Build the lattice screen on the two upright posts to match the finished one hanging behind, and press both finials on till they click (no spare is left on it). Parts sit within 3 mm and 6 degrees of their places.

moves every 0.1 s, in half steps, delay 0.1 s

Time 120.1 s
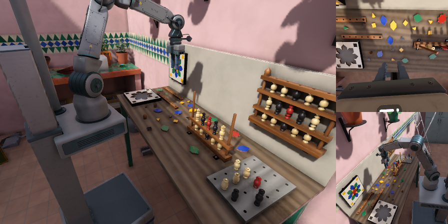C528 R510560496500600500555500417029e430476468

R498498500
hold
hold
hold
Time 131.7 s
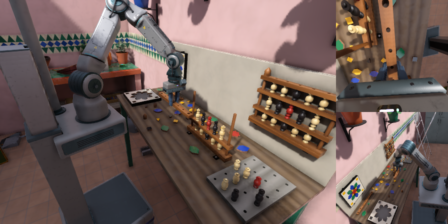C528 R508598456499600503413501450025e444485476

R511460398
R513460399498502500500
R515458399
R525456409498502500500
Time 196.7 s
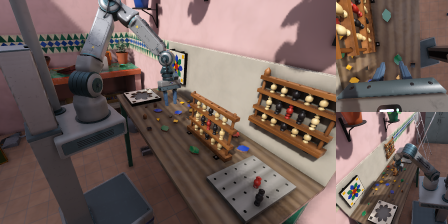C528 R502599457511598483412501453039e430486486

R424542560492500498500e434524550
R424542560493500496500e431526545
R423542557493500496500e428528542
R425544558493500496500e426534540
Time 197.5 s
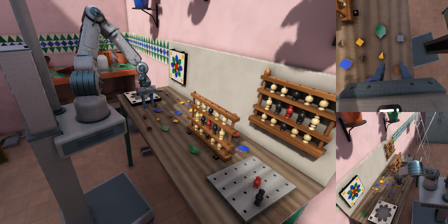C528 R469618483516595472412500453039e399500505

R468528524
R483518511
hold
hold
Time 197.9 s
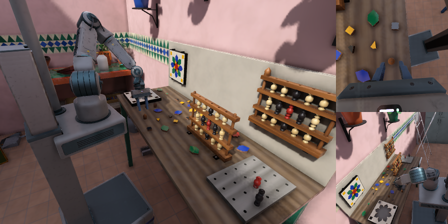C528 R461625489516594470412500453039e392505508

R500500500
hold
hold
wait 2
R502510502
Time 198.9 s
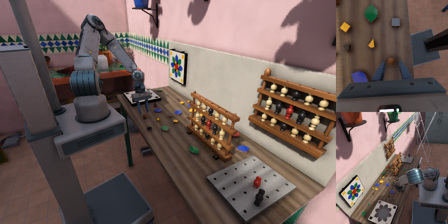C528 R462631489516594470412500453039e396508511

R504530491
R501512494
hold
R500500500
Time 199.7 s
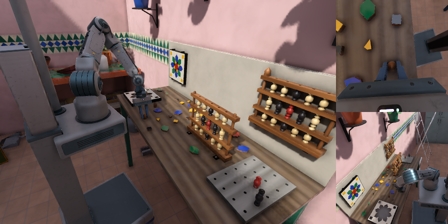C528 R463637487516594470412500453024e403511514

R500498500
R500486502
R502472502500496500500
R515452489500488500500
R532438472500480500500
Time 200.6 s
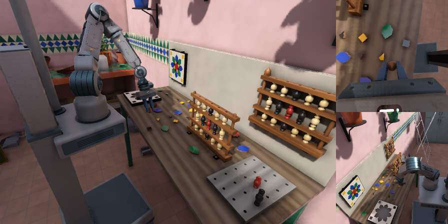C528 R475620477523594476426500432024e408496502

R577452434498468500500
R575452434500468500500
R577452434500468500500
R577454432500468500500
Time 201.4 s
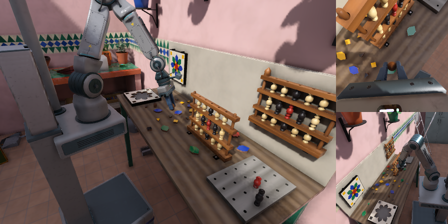C528 R509599449532594489468500405024e434476465

R575454434500468500500
R577454434500468500500e533498441
R577454434500468498500e535504452
R577454434500468498500
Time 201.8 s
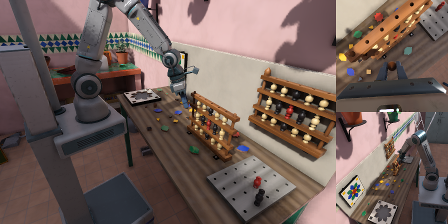C528 R525588434534594497491500400024e441474450

R575454434500466500500
R577454434500466500500
R577454434500468500500
R577454434500468500500
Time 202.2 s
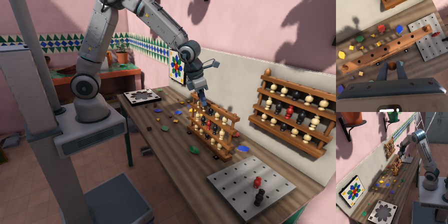C528 R542578420534594505516500401024e449477441

R575456434500466498500
R575458436502468498500
R572468439500472498500
R565480444500478498500
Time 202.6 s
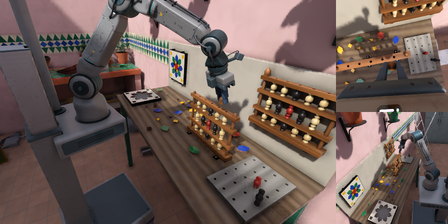C528 R558569406531594514539500408024e462484432

R549494459500488500500
R530504474500496500500
R515508489
R503508496
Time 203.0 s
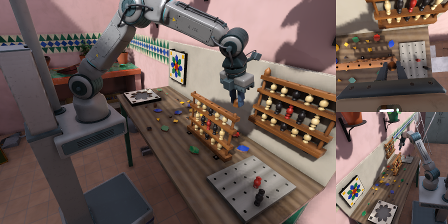C528 R567568398530594516547500412024e472492424

R500506500
R500504502
hold
R500502500
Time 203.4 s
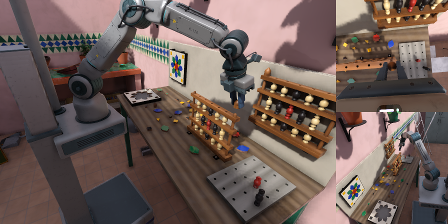C528 R567569398530594516546500411024e472493424

hold
hold
hold
R500512500500500498500
R500526500
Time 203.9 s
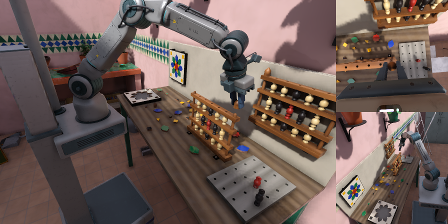C528 R567569398530594516546500411024e472493424

R500530500500500498500
R500526500
R498522500
R498520500
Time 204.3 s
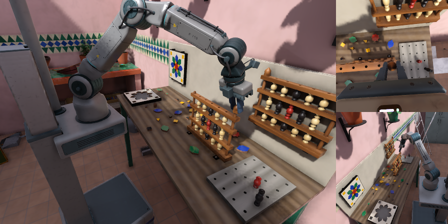C528 R567575398532593516547500411024e473494424

R500518500
R500516498
R500516498
R500514498
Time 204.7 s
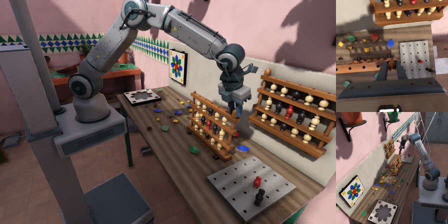C528 R567579398532593517547500412024e474495423

R500520498
R500522498e509508506
R500524498
hold
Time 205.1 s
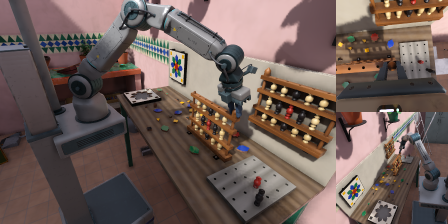C528 R567579398533593517547499412024e474495424

hold
hold
R498510498
R498498498
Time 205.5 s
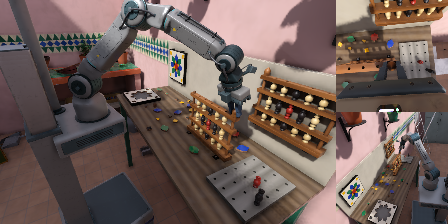C528 R567579398533593517547499412024e474495424

R498496498
hold
R499494496
hold
R499494496500500500512
R499496496
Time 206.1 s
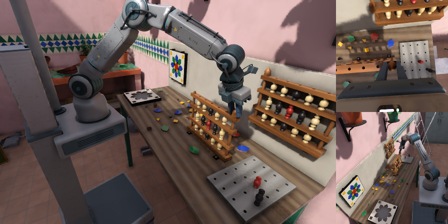C528 R567579398532593516547500412024e474495424

R498500498
hold
R498500502
R491494496
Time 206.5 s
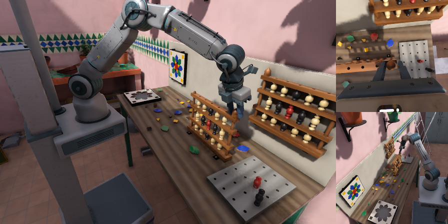C528 R567579397532593516546499411036e474495424

R478488489
R455480482
R434474482
R429488518500498502500
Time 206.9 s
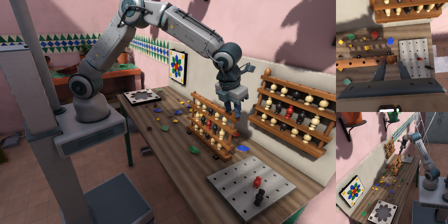C528 R562577395532593516547500411036e470491423

R434510560497494505500
R443526586494494507500
R448530591494494507500
R451532590496494507500
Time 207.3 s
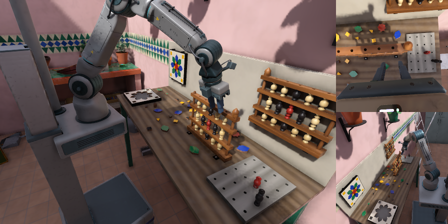C528 R548578405529594515549499413036e460483429

R453532590496496507500
R452532592496496507500
R452530592497494505500
R453530590495494505500
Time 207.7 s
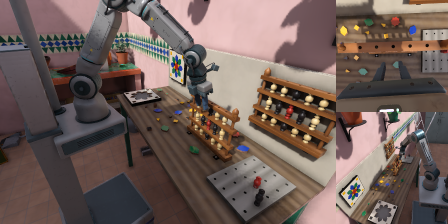C528 R538585425524596513552499415036e454479437

R453530590494494507503
R450532592496494507500
R451532590497496505500
R449530587497496505500
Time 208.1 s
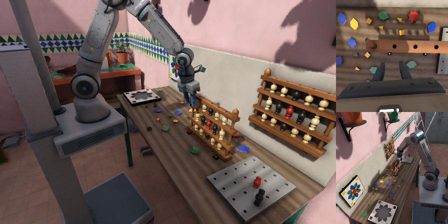C528 R527592445519598511556498417039e450477444

R447530587497494505500
R447532587497494505500
R445532587494494507500e489508551
R445532587494496507500e489510555
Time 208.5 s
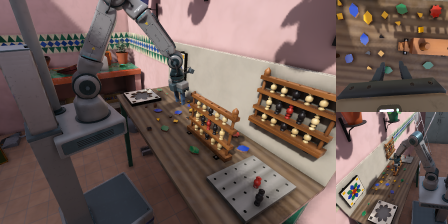C528 R516598464515598509559499419039e447477452

R445532587497496505500e489510551
R445530587497494505500
R445530587497494505500
R445532587497494505500
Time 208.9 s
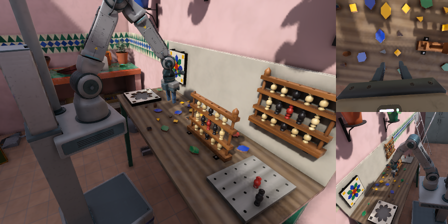C528 R504605483510599506562498422039e444480464

R445532587496496507500
R445532587496496507500
R447532587497494505500
R448532585497494505500
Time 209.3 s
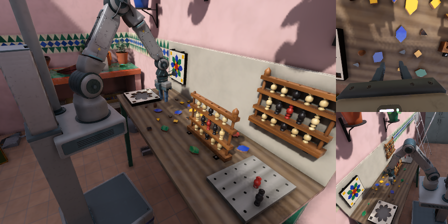C528 R492612502505600503565499424039e442484476

R448532585497494505500
R451534580497496505500
R457534567497498504500
R470528547
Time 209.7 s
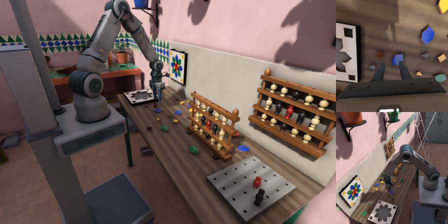C528 R481620520501600501568500427039e439491488

R482520527
R494508511
R500502502
hold
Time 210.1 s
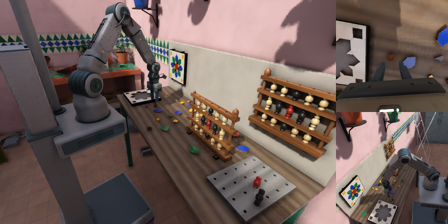C528 R476624527500600500568500427039e437494494

hold
hold
R500500500
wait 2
R501510504
R503522507500498500500
R503540507
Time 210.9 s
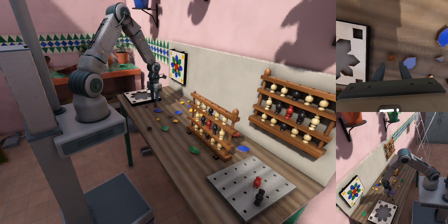C528 R476625528500600500568500427039e438495494

R501552504
R500546502
R500530500
R500514498
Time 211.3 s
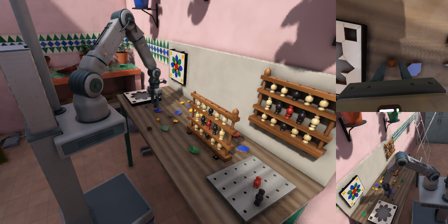C528 R477634529500600500569500427039e441501499

hold
hold
R498500500500500500461
hold
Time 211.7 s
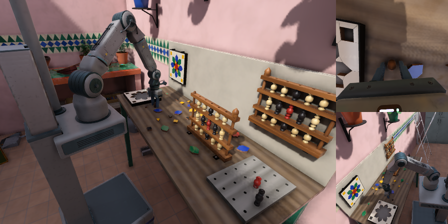C528 R477636529500600500569500427039e442502499

R500500500
hold
R500498500
R500488500
R503472496
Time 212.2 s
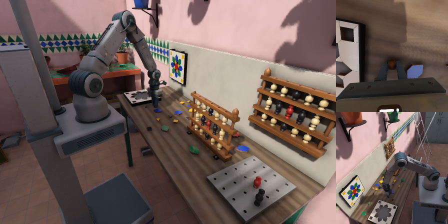C528 R477636529500600500569500427024e442502499

R511450486500502500500e482470478
R524432472500506500500
R536426456500508502500
R547428442500508502500
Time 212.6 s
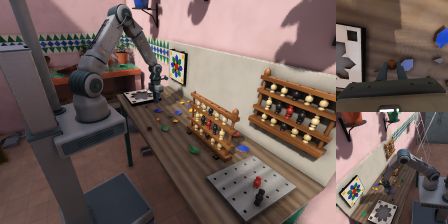C528 R480624525500600500567500426024e439496494

R553434433500508500500
R555436432500508500500
R555438432498508500500
R557438432498506500500
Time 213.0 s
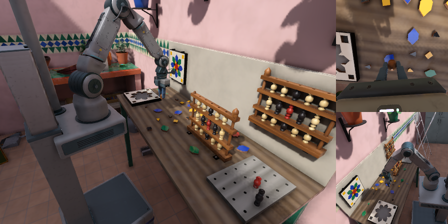C528 R492610510500600501562500422024e440487482

R555440432500506500500
R555440432500508500500
R557438432500508500500
R557438434500508500500
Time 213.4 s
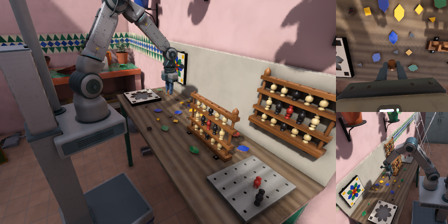C528 R504596495500600500558500418024e441482471

R555440432500506500500
R555440430500506500500
R555438432500508500500
R557438432498508500500
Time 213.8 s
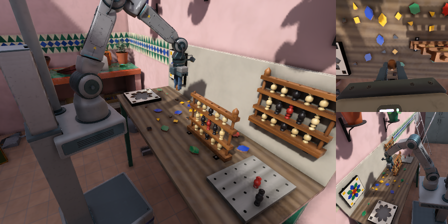C528 R516583480500600501554501416024e443479463

R557440432498506500500e515500485
R557444432500506500500e519504488
R555454434500506500500
R550468437500506500500
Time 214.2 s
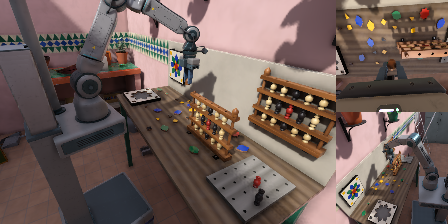C528 R528570466500600500549500413024e446479459

R538488453
R524504472
R511508488
R503508496
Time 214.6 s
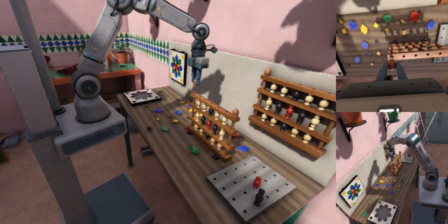C528 R535568457500600500547500412024e452481457

R500508500
hold
hold
R498502500
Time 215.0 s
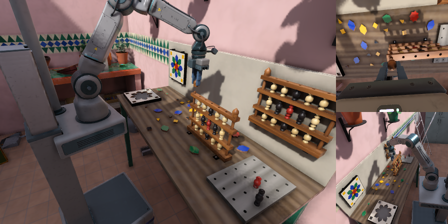C528 R535569457500600500547500412024e452481457

hold
hold
hold
R498514502
R497528504498500500500
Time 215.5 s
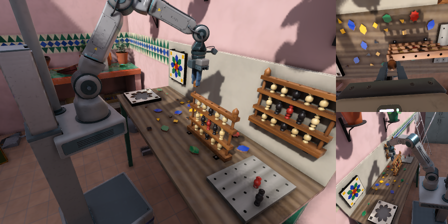C528 R535570456500600500547500412024e452481457

R498530502
R498526502
R498522500
R500520500
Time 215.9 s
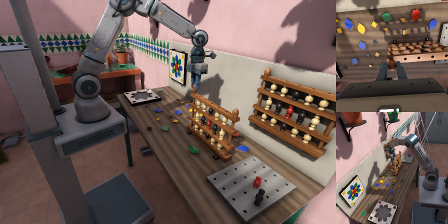C528 R534575457500600499547499412024e454482458

R502518500
R500516498
R500514498
R498516498
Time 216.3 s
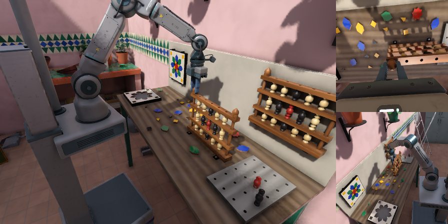C528 R534579457500600499547499412024e455483458

R500520498
R500524498
hold
hold
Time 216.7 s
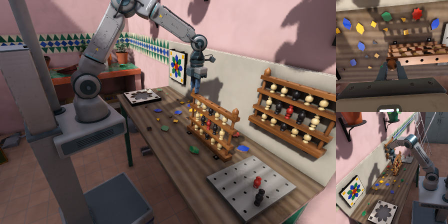C528 R534579457501600500548499412024e455483458

R498510498
R498496498
R498494498
hold
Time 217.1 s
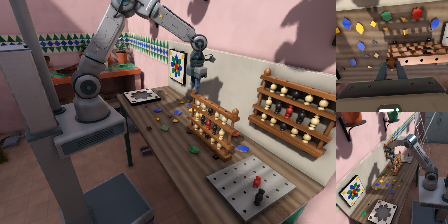C528 R535579457500600499547499412024e455483458

hold
R498496498500500498512
R498498498
R498500498500500500500
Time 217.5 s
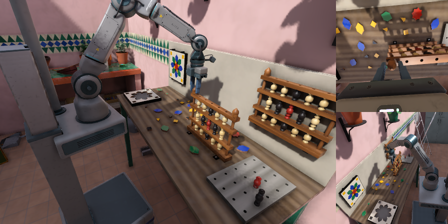C528 R534579457501600499547499412036e455483458

R498500500
R493496496
R480490490
R463480480
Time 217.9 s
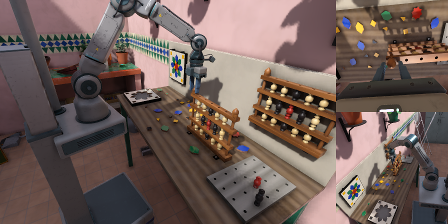C528 R533579456501600499547499412036e454483458

R446470473500500500517
R434456466
R430448463502500500522
R436448464
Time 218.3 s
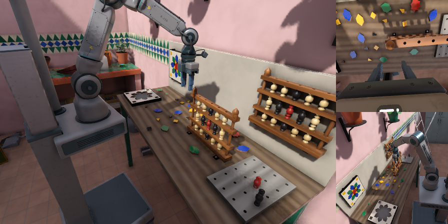C528 R521571450501600499547499412068e443476452

R447454471500500500507
R463466480
R476480489
R491492496
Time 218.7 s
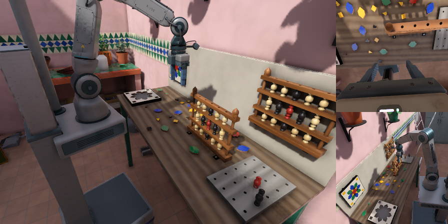C528 R511562444502600500547499412080e430470444

R498498500
R500500500
R500500500502500500500
hold
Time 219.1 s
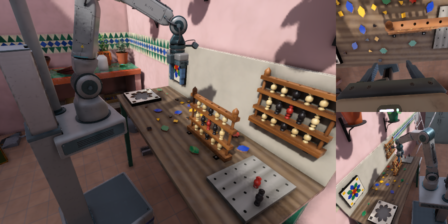C528 R510562444501600500547500412080e428470442

hold
R500500500
hold
hold
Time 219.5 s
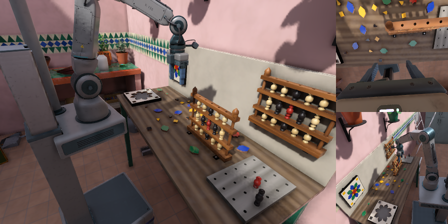C528 R510562444501600501547500412080e428470442

hold
hold
hold
hold
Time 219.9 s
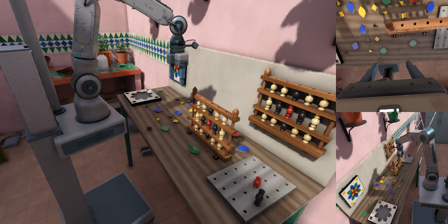C528 R510562444501600501547500412080e428470442

done
